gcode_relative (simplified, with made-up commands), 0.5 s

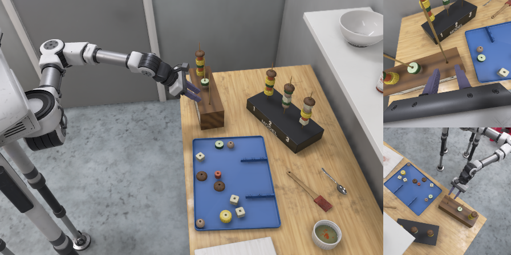R 777 -3 149, 62 -34 -71, -48 -88 0, 36. Base. Camera 277 -837 1044, 33 58 -74, 84 -54 -5

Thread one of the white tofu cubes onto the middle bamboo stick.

G91 G1 X-29.9 Y-108.5 Z-22.7 A-0.3 B-0.1 C-6.5 S36.4
